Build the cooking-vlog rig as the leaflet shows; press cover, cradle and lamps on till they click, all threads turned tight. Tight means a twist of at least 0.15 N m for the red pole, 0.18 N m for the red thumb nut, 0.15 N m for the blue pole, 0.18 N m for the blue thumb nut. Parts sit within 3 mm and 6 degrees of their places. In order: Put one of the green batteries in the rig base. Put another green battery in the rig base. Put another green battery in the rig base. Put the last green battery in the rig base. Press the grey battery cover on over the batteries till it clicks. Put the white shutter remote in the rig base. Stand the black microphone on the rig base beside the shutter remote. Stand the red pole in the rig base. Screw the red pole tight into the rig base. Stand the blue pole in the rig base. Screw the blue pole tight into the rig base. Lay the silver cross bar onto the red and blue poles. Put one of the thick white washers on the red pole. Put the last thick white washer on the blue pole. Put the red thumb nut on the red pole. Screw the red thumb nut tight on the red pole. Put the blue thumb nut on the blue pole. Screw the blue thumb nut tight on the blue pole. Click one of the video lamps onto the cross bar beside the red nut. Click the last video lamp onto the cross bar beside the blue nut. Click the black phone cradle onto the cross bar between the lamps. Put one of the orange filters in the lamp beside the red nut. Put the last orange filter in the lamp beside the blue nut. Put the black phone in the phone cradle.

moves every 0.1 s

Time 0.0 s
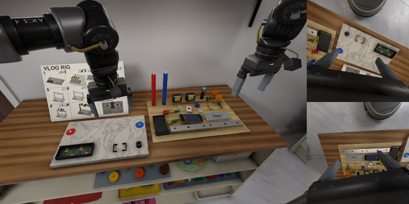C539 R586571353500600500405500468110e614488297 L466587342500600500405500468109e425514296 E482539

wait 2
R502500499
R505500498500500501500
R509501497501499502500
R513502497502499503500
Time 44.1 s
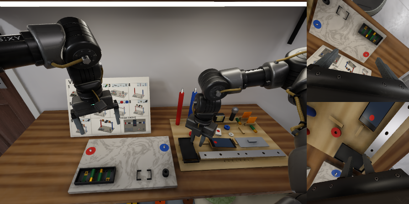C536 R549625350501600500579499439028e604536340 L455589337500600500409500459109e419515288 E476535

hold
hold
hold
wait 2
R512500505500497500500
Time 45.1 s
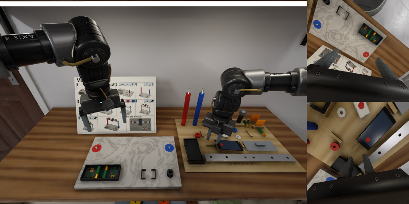C536 R570626355501600500585499447028e619539329 L460589339500600500407500464109e421515292 E479535

R557502523500485500500e527507477
R557502523500485499500
R557502522500485499500
R558503521500486499500
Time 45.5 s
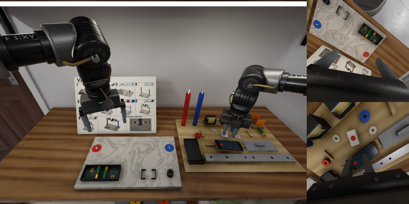C536 R592627363501600499593499464028e629542321 L460589339500600500407500464109e422515292 E479535

R558504519500488500500
R559505517500489500500
R559505516500490500500
R559505516501490500500
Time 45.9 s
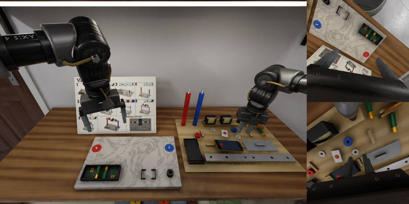C536 R611629369500600499597500476028e633546316 L460589339500600500407500464109e421515292 E479535

R559505516501490500500e500500500
R558505515500490499500
R557504516500490499500
R550504514500491499500
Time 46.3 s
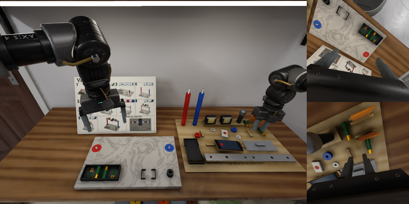C536 R636631376499600499600500491028e632546317 L460589339500600500407500464109e421515292 E479535

R540503512501492499500
R523501507
hold
hold
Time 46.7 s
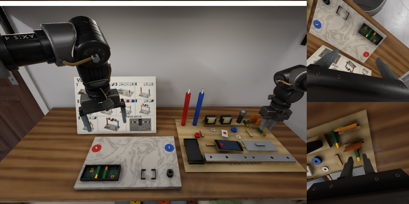C536 R645632378500600499600500496028e628546321 L460589339500600500407500464109e421515292 E479535

hold
R500500501500500500500
hold
R500500500
